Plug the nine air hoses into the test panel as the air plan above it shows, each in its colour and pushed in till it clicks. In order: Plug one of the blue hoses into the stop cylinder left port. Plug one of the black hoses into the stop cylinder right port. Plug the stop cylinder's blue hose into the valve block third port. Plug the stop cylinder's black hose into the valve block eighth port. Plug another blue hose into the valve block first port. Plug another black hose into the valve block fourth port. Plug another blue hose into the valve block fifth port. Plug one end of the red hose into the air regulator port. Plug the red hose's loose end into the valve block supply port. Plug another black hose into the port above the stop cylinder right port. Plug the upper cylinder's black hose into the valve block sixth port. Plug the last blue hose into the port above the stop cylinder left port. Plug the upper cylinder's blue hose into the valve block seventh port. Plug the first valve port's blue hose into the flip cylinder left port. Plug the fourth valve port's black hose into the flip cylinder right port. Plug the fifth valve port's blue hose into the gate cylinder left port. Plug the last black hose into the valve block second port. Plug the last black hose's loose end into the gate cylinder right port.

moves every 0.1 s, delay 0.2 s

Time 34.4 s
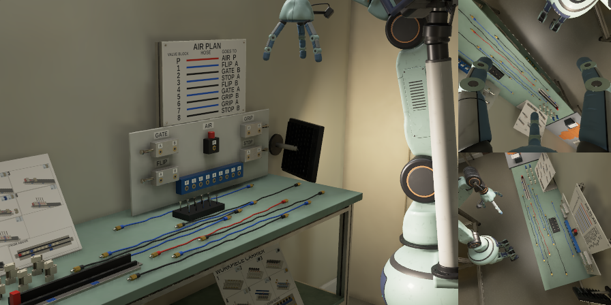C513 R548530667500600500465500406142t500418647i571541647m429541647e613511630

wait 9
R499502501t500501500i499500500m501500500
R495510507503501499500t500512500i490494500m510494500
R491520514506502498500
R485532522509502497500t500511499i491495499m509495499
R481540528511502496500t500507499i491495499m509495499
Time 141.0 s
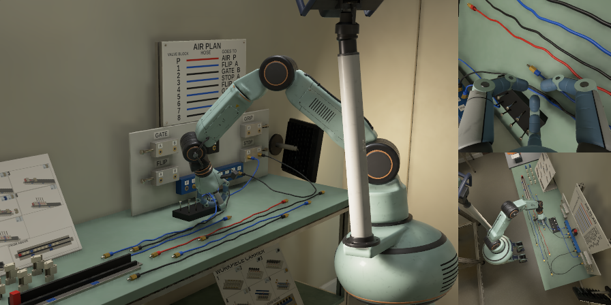C513 R496656728534585540444553436023t500480633i517509632m483510632e537545688

R500501500
R503506503
R506512506500499500500
R508518508500498500500
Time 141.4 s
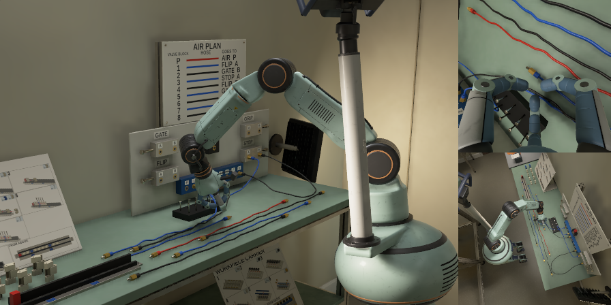C513 R496657728535585540444553436023t500480633i517509632m483510632e537546688

R509522509500498500500
R508521509
R506517507500499501500
R504513504
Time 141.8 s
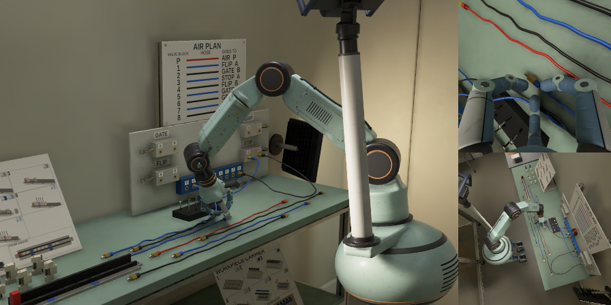C513 R500665732535585540446553435023t500480633i517509632m483510632e536548691

R502509502t500504500i496498500m504497500
R502506501
R503506501t500504500i496498500
R503506502500500498500t500504500i496498500m505500500
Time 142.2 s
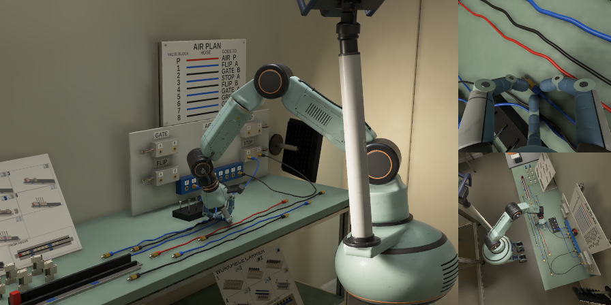C513 R500669733532585541445552435020t500482633i515508632m484507632e535550692

R502507501t500499500i496499500m505500500
R502507501i496499500m505500500
Ri500501500m505500500
R502502501i500501500m501503500
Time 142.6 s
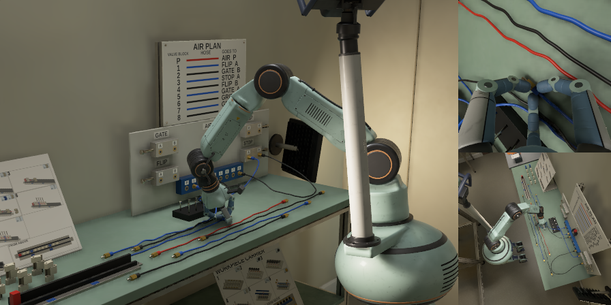C513 R501669733532585541445552435013t500484632i511505632m486505632e535550692

R502497500t500503499i495499497m506501497
R500489498i494498497m506500497
R498482496t500504498i493497496m507499496
R496481496t500503499i493497496m507498496
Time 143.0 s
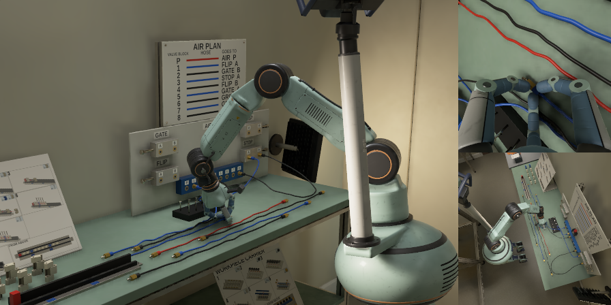C513 R501668733533585541446552435012t500484632i511505632m487505632e535550692

R496483496i492497495m508498495
R498491498t500502499i491497495m509497495
R499496499t500502499i491497494m509497494
Rt500502499i490497494m510497494
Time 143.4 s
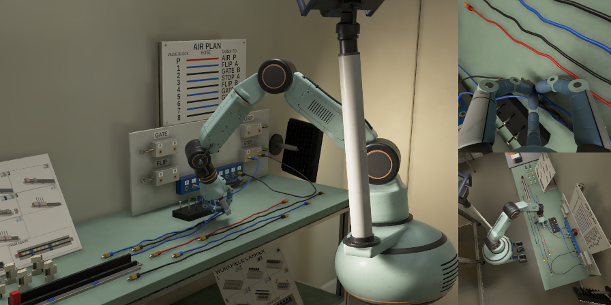C513 R499661731534585541446553435010t500487630i511504632m487505632e537546690

R500500500t500503499i489497493m511497493
R500499500500499501500i489496492
R501491501499496504500i488496492m512496492
R503482504498492507500t500503498i487495491m513496491
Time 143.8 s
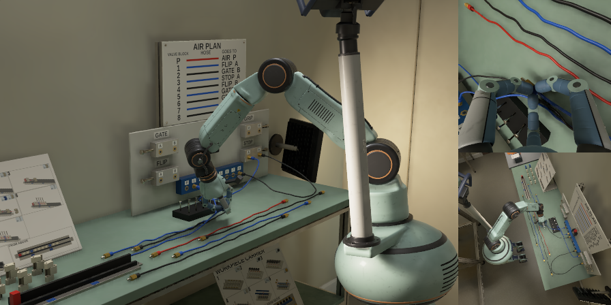C513 R499660731534585541446553434009t500488630i511504632m487504632e537546690

R511476515497488511500t500504498m513495491
R518476527497486515500
R525481539498486516500
R529486547499488516500
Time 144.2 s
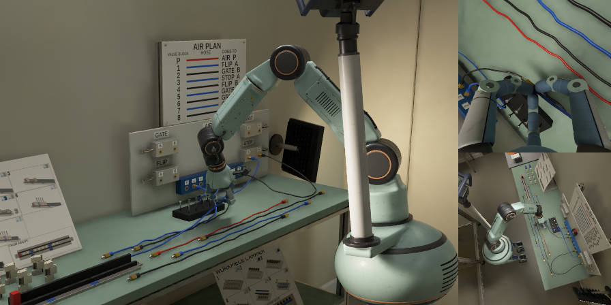C513 R502653736516589542450544426008t500489629i511503632m487504632e546537690

R531489551500489516500i487496490
R531490551502490515500
R530489551504490515500
R527489550505489515500
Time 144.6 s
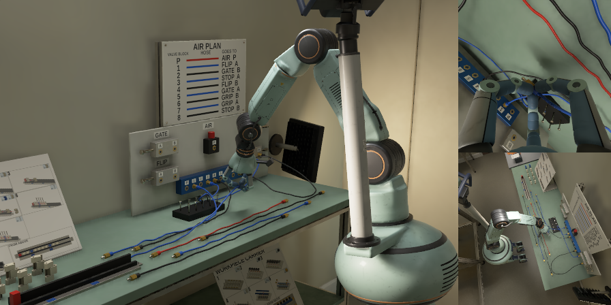C513 R514647756487590541455532416008t500489629i511503632m487504632e565525696

R519487548508488515500
R510484548510487516500
R496484543511485516500
R483488536511483515500
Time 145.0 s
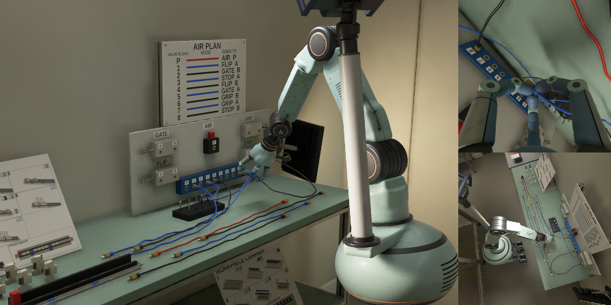C513 R523642777460581544463530412008t500489629i511503632m487504632e576523703

R476500532510481514500
R474514530509481514500
R474527528508481514500
R475536526508482514500
